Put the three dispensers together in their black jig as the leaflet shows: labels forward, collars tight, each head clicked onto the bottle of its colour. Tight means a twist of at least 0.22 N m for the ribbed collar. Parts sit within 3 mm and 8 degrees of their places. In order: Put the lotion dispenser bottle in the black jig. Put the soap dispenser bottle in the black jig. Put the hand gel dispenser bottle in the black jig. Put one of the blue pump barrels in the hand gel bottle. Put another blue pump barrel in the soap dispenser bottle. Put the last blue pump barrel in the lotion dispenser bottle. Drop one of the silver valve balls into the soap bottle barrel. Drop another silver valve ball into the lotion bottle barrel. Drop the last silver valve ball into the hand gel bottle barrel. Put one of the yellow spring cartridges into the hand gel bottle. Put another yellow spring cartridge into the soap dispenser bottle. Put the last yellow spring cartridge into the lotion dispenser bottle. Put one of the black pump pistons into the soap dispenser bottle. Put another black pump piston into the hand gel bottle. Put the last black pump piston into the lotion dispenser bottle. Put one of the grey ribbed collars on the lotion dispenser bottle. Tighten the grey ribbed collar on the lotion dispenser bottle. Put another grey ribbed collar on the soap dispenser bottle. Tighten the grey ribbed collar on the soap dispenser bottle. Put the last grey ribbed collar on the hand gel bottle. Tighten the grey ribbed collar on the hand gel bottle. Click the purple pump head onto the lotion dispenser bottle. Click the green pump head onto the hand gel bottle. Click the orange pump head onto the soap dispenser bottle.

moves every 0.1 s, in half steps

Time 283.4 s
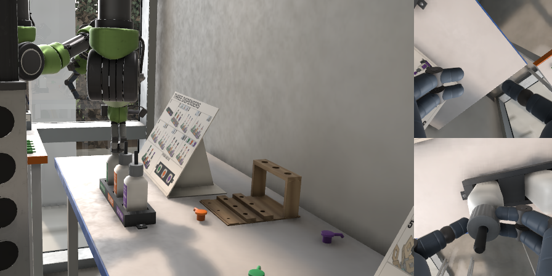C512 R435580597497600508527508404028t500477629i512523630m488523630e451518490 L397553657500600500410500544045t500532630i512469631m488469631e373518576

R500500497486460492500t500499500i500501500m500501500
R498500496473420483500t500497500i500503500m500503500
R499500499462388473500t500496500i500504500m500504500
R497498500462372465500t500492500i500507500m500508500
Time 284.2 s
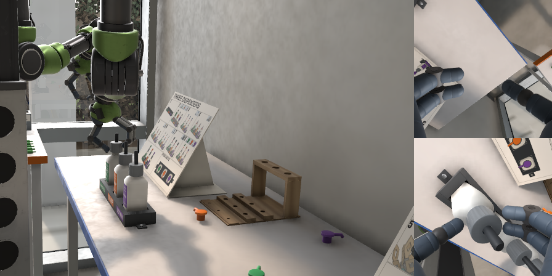C512 R436580596536593497592464488046t500468629i512531631m488531630e448517511 L397553658500600500410500544045t500532630i512469631m488469631e373518576

R498498496500354492500
R500500497499354499500
R500500497499354501500
R499500499499354501500
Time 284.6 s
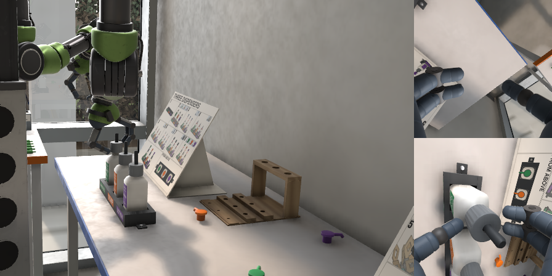C512 R436580597532592524574460554046t500468629i512531631m488531630e449518508 L397553657500600500410500544045t500532630i512469631m488469631e373518576

R497500497500352500500
R497498497500352500500
R498498496499352499500
R498498496499354499500
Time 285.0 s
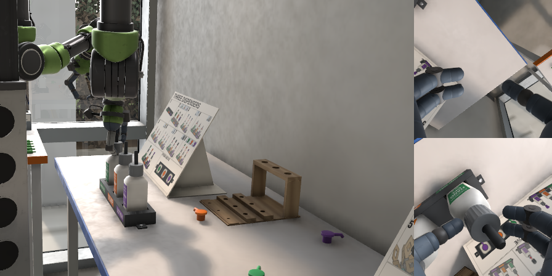C512 R435580597498592540497460592046t500468629i512531631m488531630e449518506 L397553658500600500410500544045t500532630i512469631m488469631e373518576

R500500497499354499500
R500500497500352500500
R500500497500352500500
R500498497501352499500
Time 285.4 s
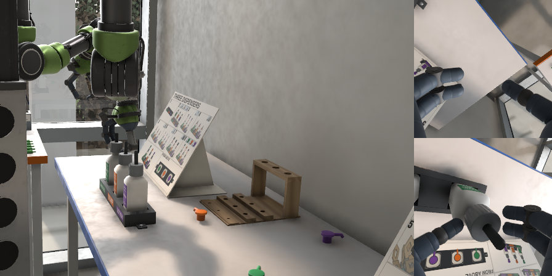C512 R434580597468592524428460557046t500468629i512531631m488531630e449518508 L397553658500600500410500544045t500532630i512469631m488469631e373518576

R501498496500352497500
R501500496500352497500
R500500497500352497500
R500498497501352499500
